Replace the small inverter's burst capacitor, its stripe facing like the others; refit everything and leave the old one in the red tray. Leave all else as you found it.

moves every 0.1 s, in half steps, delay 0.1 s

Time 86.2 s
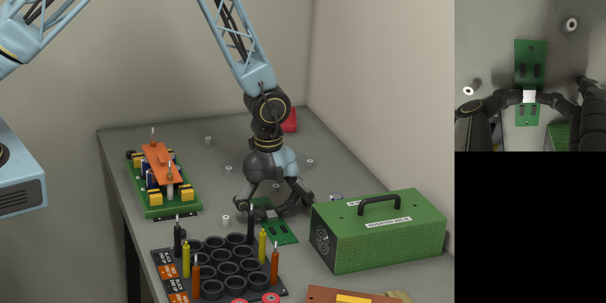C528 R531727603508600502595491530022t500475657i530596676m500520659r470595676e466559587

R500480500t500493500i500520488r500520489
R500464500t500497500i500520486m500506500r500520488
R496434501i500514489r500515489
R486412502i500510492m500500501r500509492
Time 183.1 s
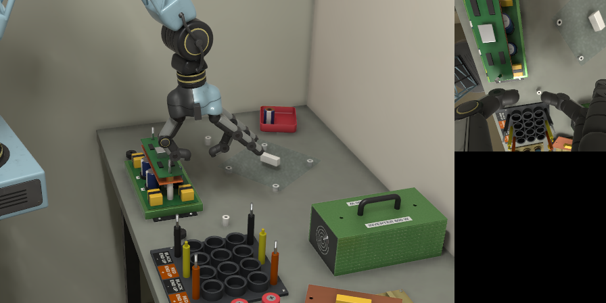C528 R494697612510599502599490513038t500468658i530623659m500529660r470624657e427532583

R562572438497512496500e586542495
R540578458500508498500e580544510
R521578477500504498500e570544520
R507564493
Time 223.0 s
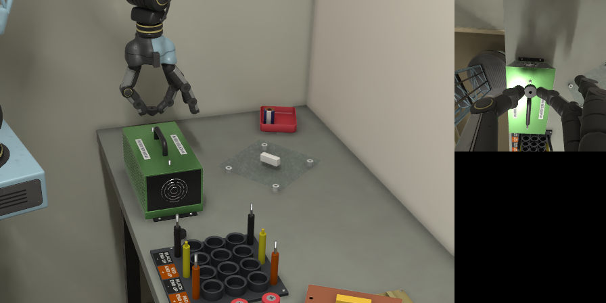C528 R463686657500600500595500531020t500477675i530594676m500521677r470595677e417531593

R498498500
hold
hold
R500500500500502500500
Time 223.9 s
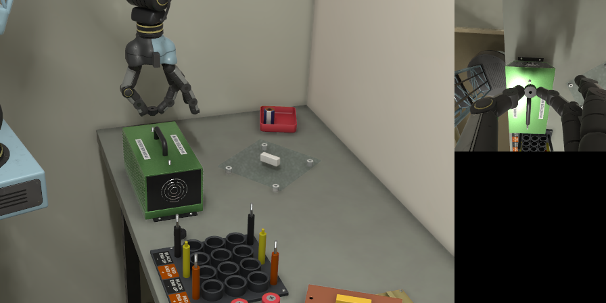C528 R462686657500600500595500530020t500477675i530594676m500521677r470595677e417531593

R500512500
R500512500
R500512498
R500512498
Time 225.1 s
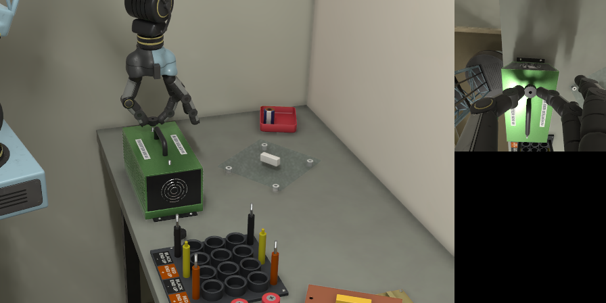C528 R462693657500600500595500530020t500477675i530594676m500521677r470595677e422533597

R500512500
R500512500
hold
R500504500
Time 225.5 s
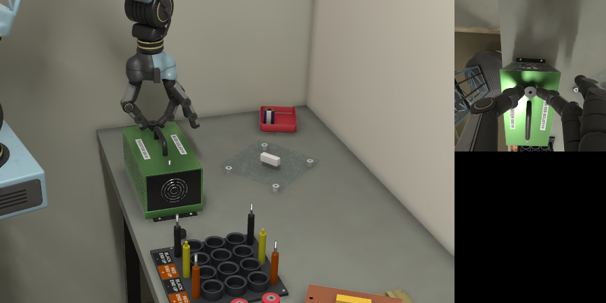C528 R462696657500600500595500530020t500477675i530594676m500521677r470595677e423534598

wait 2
R500500500t500505499m500493498
Rt500501500m500499500
Rt500499500m500501500
R500500500
R500502500t500499500m500501500
R500504502t500499500
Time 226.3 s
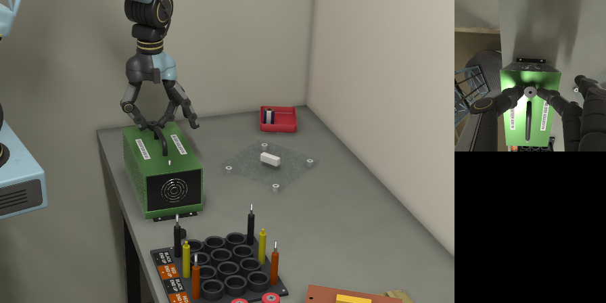C528 R462695657500600500595500530024t500476676i530594676m500522678r470595677e423534598

R494504517t500495500m500504500e509504507
R486502530m500504500
R473500524i500504498m500503500r500504498
R469500507i500515492r500516491
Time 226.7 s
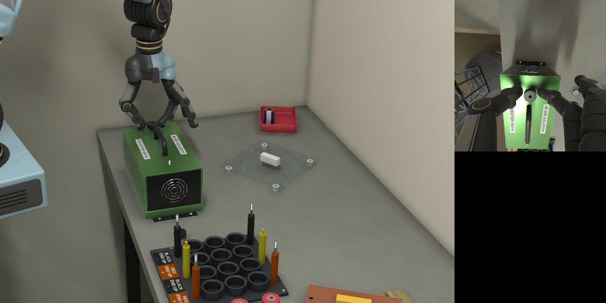C528 R461696661500600500595500530031t500472676i530594676m500526678r470595677e424534600

R484498488i500517491m500501500r500522486
R509500476i500520487r500521486
R519500467i500516489
R514500456r500507495
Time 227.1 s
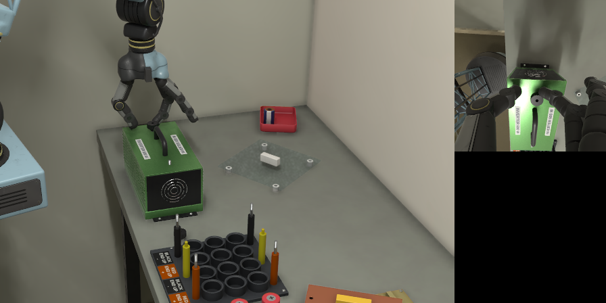C528 R458696660500600500595500530034t500471676i530611667m500528678r470614665e422534599

R499500452
R494500458m500495499
R528500484m500493499
R565500513m500493499
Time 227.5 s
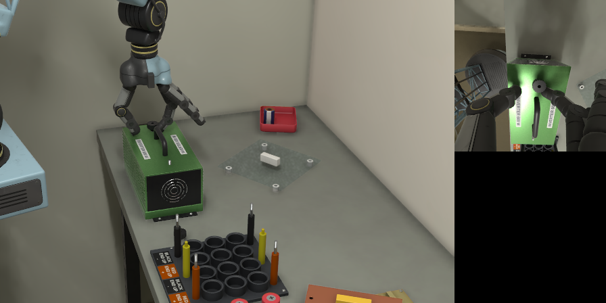C528 R459696652500600501595500530038t500471676i530622659m500531679r470622660e421532595

R554502537i500501499m500498500r500501499
R513502547i500502499m500501500r500502498
R495498559
R500498571i500501499
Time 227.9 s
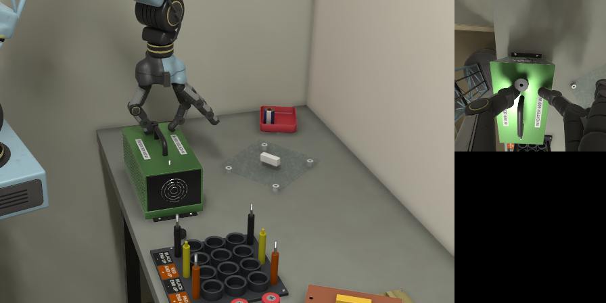C528 R466696657499600500595501530039t500464677i530624658m500526678r470622659e427535599

R472500541t500510498r500501499
R432500492t500513497i500502498
R437498459t500507498
R483498452t500501500i500504496
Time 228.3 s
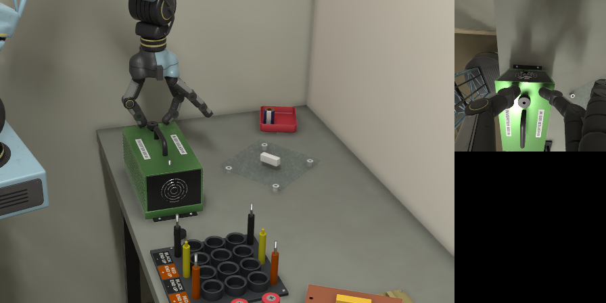C528 R461696663500600500595500530034t500470676i530622660m500527678r470624658e424535601

R506502443r500501499
R502502431t500498501
R529500461i500504496m500491499
R570500510m500489498e545518502
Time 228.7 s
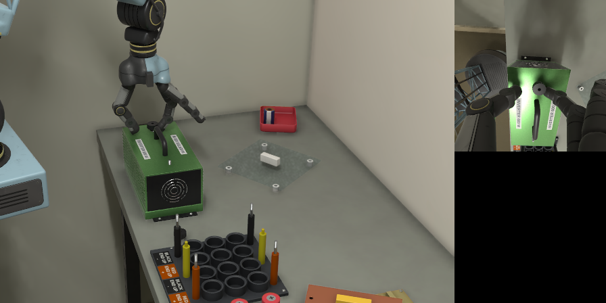C528 R458696652500600501595500530041t500471676i530622660m500536679r470624657e420532596

R563502541m500496499
R517502548m500500499
R495496559m500502500
R500500571t500505499
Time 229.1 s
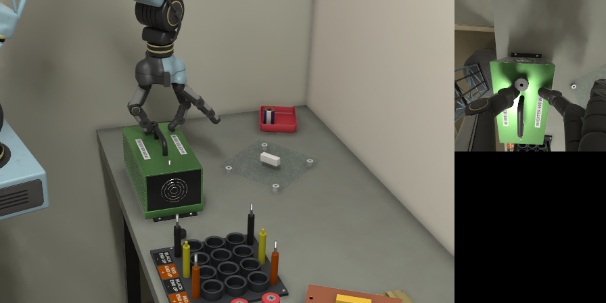C528 R467696655499600500595501530037t500466677i530622660m500526678r470625657e427535597

R473500538t500510498
R432500490t500513498
R437496459t500506499
R481498452t500501500
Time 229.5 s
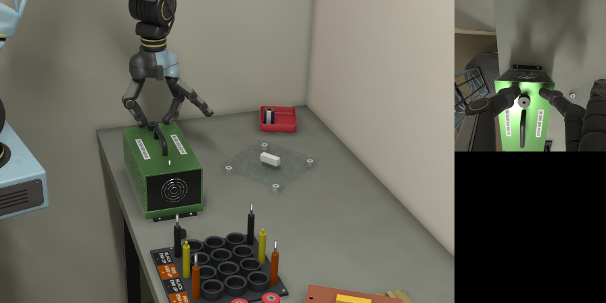C528 R458696662500600500595500530033t500471676i530622660m500528678r470625657e422534600

R508502442t500499500
R495502428t500498500m500495500
R486500445m500491499
Rm500487498
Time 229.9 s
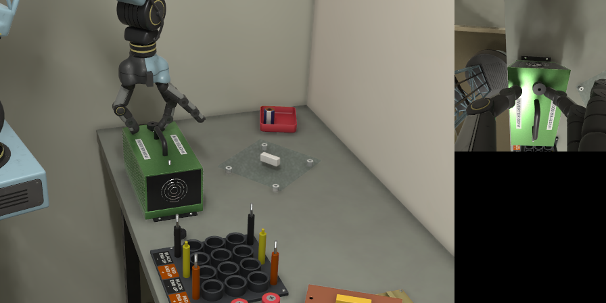C528 R457696650500600501595500530040t500471676i530622660m500535679r470625657e419531594

R500502500498500500500m500494499
Rm500499500
R500500498m500502500
R525500506
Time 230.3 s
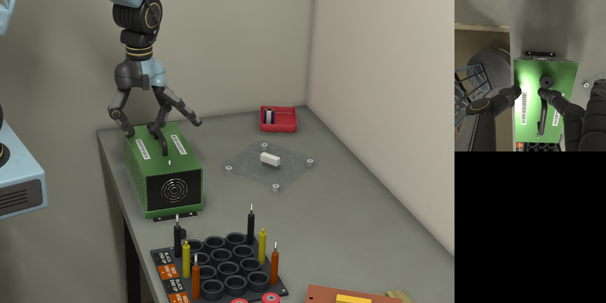C528 R457696649500600500595500530032t500470676i530622660m500526678r470625657e419531594

R570500522
R576500537
R537500545
R500498553
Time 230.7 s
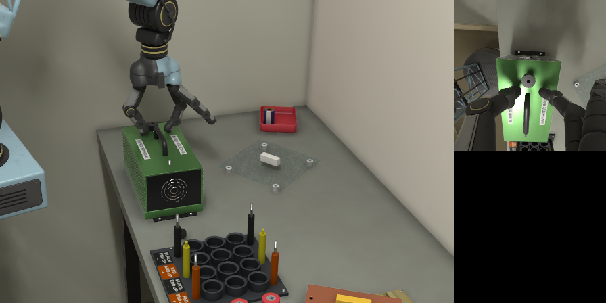C528 R468696654499600500595501530035t500469676i530622660m500527678r470625657e426535598

R500496569
R488500558t500508499
R448500518t500513498
R429500472t500512497
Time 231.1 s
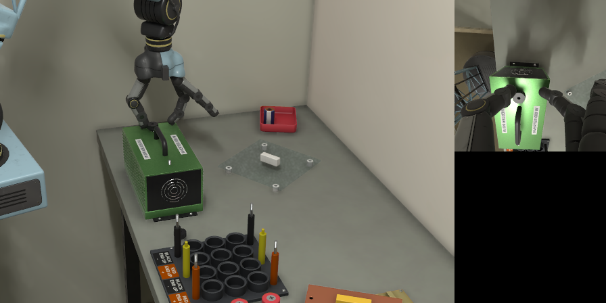C528 R465696664500600499595500530038t500466677i530622660m500527678r470625657e425536602

R459498453t500504499
R498500446t500499500
R500502433e492486461
R512500444m500493499
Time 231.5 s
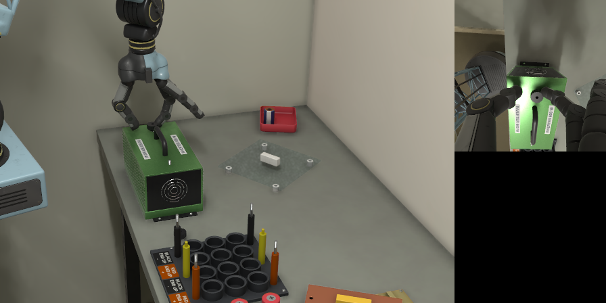C528 R459696656501600500595499531040t500472675i530622660m500535679r470625657e420532597

R555500486m500489498
R573500528m500492498
R539502545m500498500
R502498552m500501500
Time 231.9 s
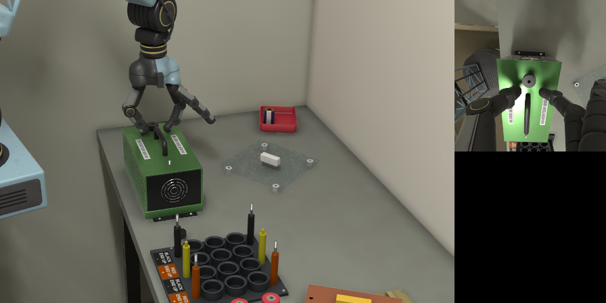C528 R468696654500600500595500530033t500470676i530622660m500526677r470625657e426535597

R500498569
R488500558t500507499
R448500516t500512498
R429500472t500512498
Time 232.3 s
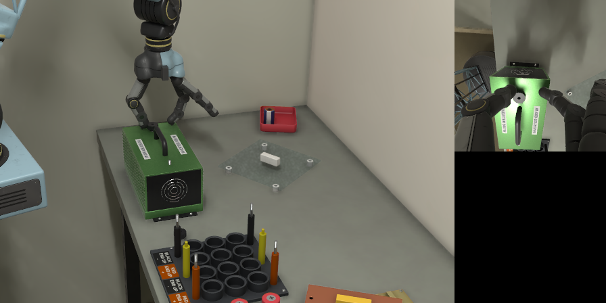C528 R465696664500600499595500530038t500466677i530622660m500528678r470625657e425536602

R459498455t500503499
R498500448
R502502433t500498500
R512500444m500493499
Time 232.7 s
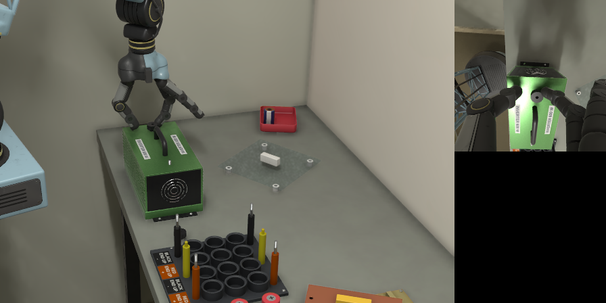C528 R459696656501600500595499531040t500472675i530622660m500535679r470625657e421532597

R555500486m500488498
R573500528m500491499
R539502545m500498500
R500500553m500501500
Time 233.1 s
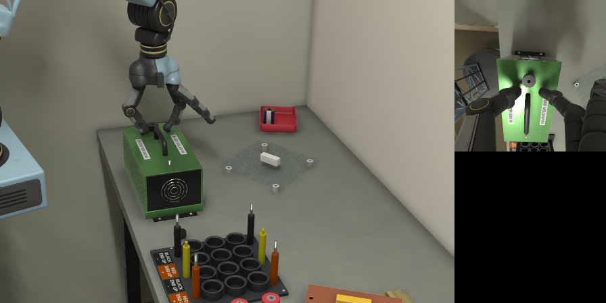C528 R467696653500600500595500530032t500471675i530622660m500526678r470625657e425534596

R500498569
R490500558t500507499
R450500515t500512498
R429500470t500512498
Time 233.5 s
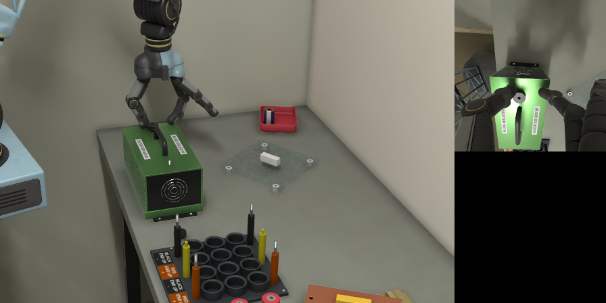C528 R465696664500600499595500530038t500466676i530622660m500527678r470625657e425536602

R459498453t500503499
R498500448t500499500
R502502433m500497500
R512500444m500493499
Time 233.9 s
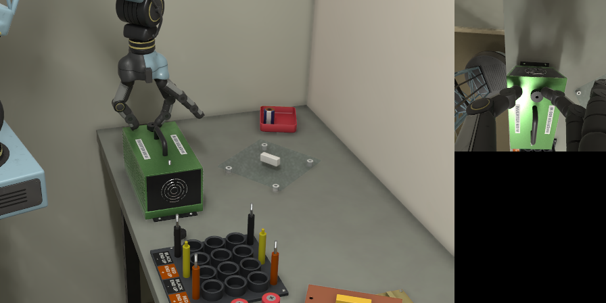C528 R459696656501600500595499531040t500472675i530622660m500535679r470625657e420532597

R555500486m500489498e535510491
R573502528m500491498
R541502545m500498500
R500498553m500501500
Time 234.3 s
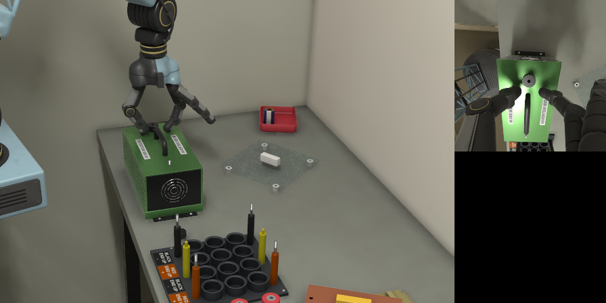C528 R467696653500600500595500530032t500471675i530622660m500526678r470625657e425534596

R498496569
R488500558t500507499
R448500518t500512498
R429500472t500512498
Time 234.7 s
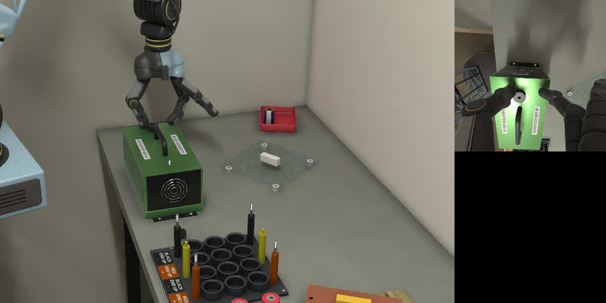C528 R466696664500600499595500530041t500463677i530622660m500527678r470625657e427536602

R461498453t500504499
R498500446t500499500
R502502433
R487500437m500493499
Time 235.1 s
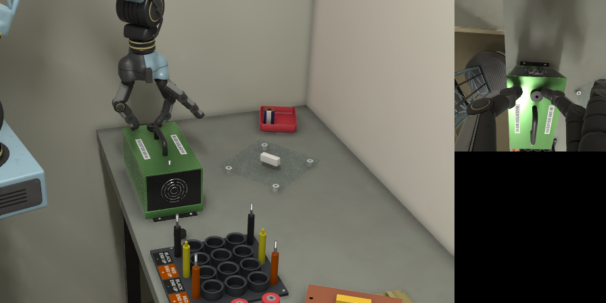C528 R459696656501600500595499531040t500472675i530622660m500535679r470625657e420532597

R487500464m500488498
Rm500489498
Rm500498500
hold
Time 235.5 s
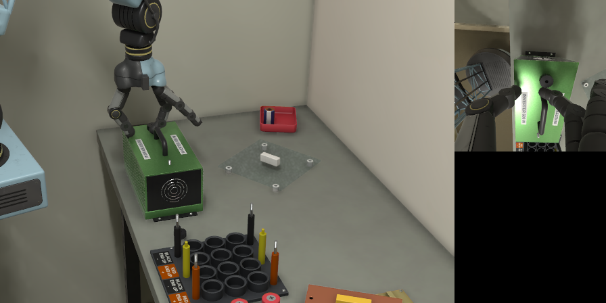C528 R457696649500600500595500530032t500470676i530622660m500526677r470625657e419531594

R508500503m500503501
R547500515
R579500529
R561500542
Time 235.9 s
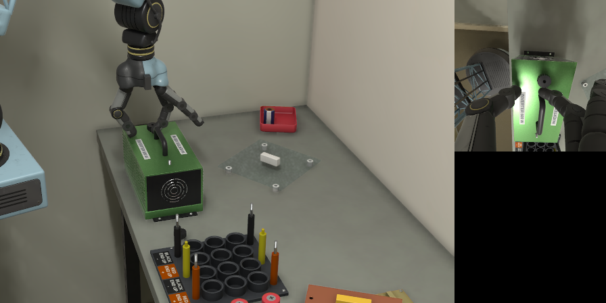C528 R462696651500600500595500530034t500470676i530622660m500527678r470625657e424533596

R515500548
R495498559
R500498569t500505500
R469502539t500510499
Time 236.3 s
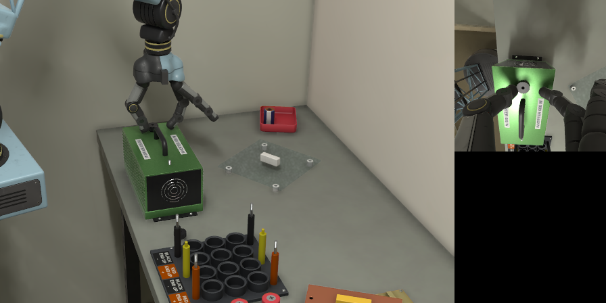C528 R466696658499600499595501531043t500462677i530622660m500528678r470625657e426535600

R432500492t500514498
R437498459t500508498
R481498452t500502499
R505502441t500499500
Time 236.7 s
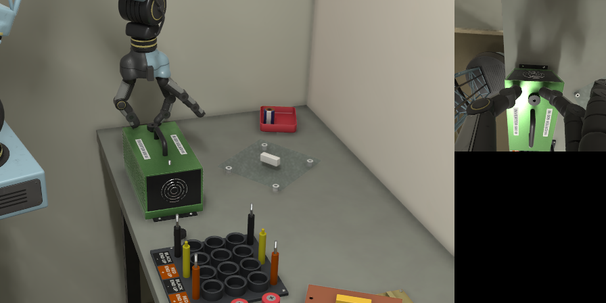C528 R457696660501600500595499531034t500472676i530622660m500530679r470625657e421533600

R502502431t500498500m500495499
R530500459m500491498e519502479
R570500508m500488497
R563502541m500496499
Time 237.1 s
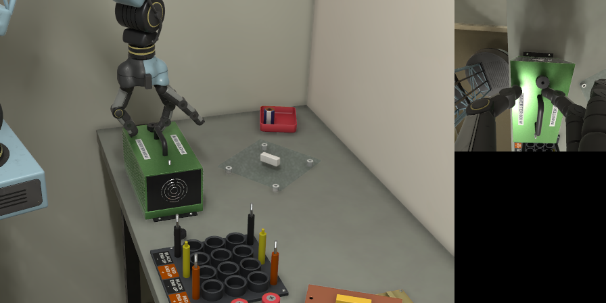C528 R462696651501600500595499530034t500471676i530622660m500528678r470625657e424533596

R517502548m500499500
R494496557m500501500
R498498571m500501501
R470500545t500509499
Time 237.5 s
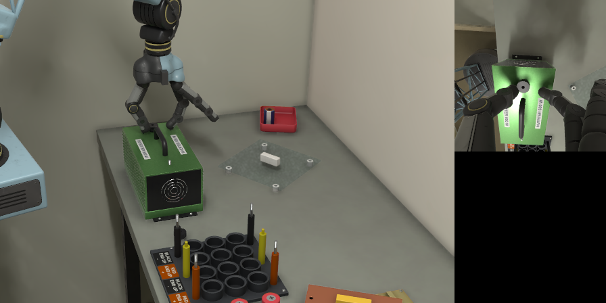C528 R466696659499600499595501531043t500460677i530622660m500526678r470625657e427536601

R431500498t500514498
R440498460
R483498450t500502500
R506502443t500499500
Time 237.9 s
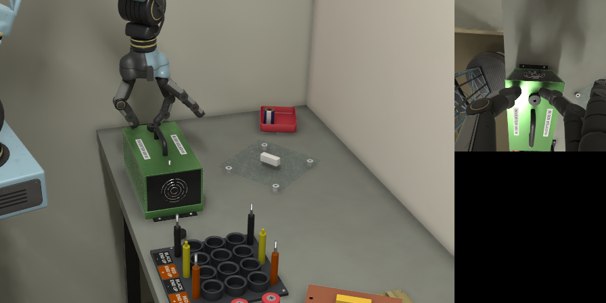C528 R457696660501600500595499531035t500472676i530622660m500530679r470625657e421533599

R498502432500498502500m500495498
R510500456500486500500m500491498
R536500497498472500500m500487497
R537502535498462500500m500494499
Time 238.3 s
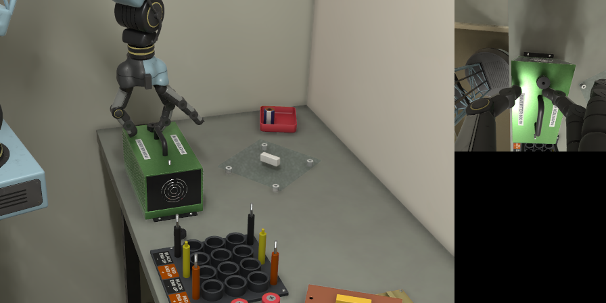C528 R458696650501600501594499534037t500471676i530622660m500531679r470625657e420532595

R513504545498462500500m500499500
R494502531500474500500m500502500
R496500515
hold
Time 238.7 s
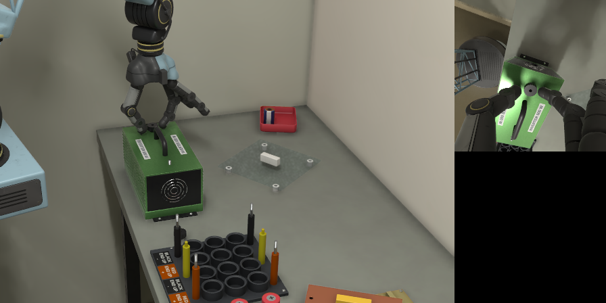C528 R462696657500600500583500555032t500470676i530622660m500526678r470625657e426534597

hold
hold
R500502500t500503500i500503497m500497500
Rt500507500m500494500
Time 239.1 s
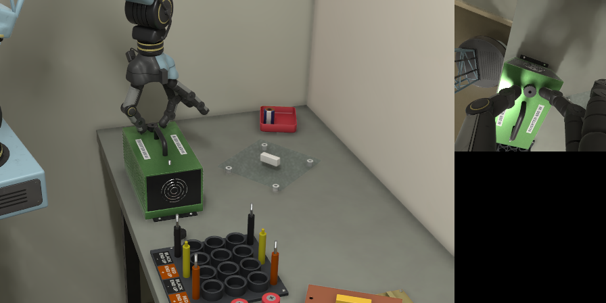C528 R463696657500600500583500555034t500470676i530622660m500527678r470625657e426535597

Rt500510500m500491500
Rt500501500m500499500
Rt500504498i500502498m500494498r500497503
Rt500511495i500499501m500483493r500495505
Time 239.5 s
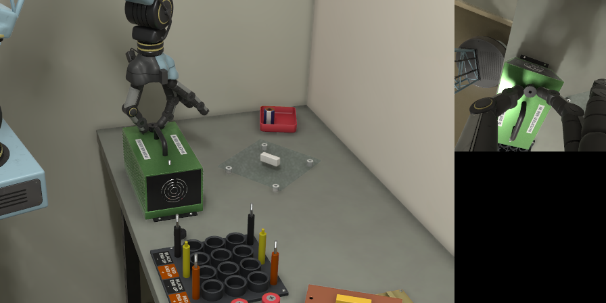C528 R462697657500600500583500555024t500475676i530621661m500523678r470625657e426535597

Rt500518493i500496503m500474489r500493506
R500500500500504500500i500493505m500475489r500492506
R500498500500522500500t500518493i500492506m500474489r500492506
R500498500500542500500t500518493i500492506r500492506
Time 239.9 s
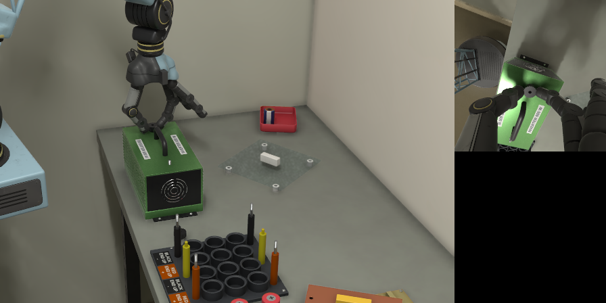C528 R462697657500600500584500554020t500477675i530615665m500520677r470616664e426535598

R500498500500556500500i500492505r500492505
R500498500500558500500r500492505
R500498500500560500500r500492505
R500498500500560500500i500495503r500492505
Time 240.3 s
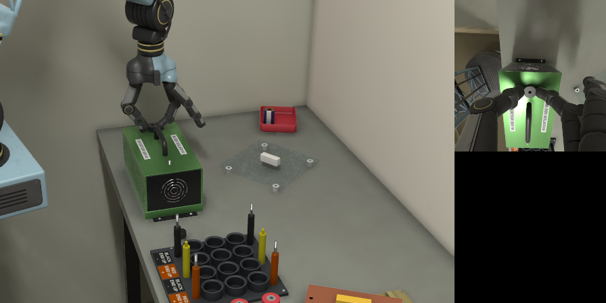C528 R462697657500600500598500520019t500477675i530606671m500519677r470607670e423534600

R500498500500560500500i500493503r500492505
R500498500500558500500
R500498500500558498500
R500500500500556500500i500495502r500499500
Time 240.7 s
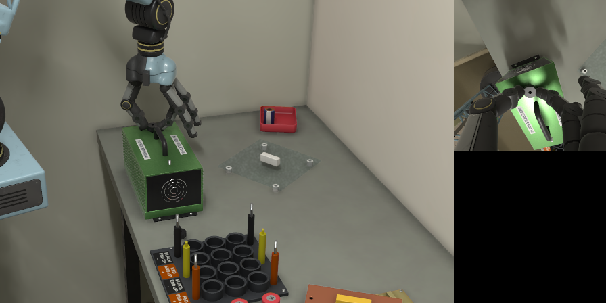C528 R462697657500600500599500484020t500477675i530599674m500520677r470599675e421534602

R500500500500538500500
hold
Rr500498500
hold
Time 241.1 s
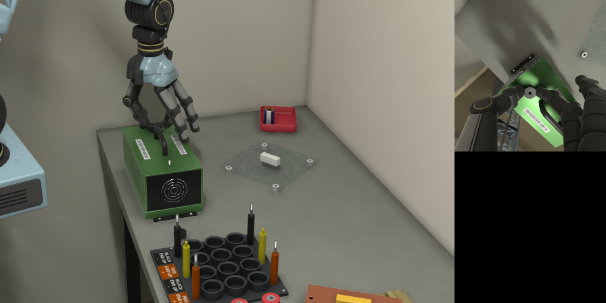C528 R462697658500600500591500459020t500477675i530595676m500520677r470598675e419534604

Rr500497501
Rt500509497m500486495r500500501
Rt500499500m500499500r500502500
Rm500501500
R499500496
Rt500500499m500501500
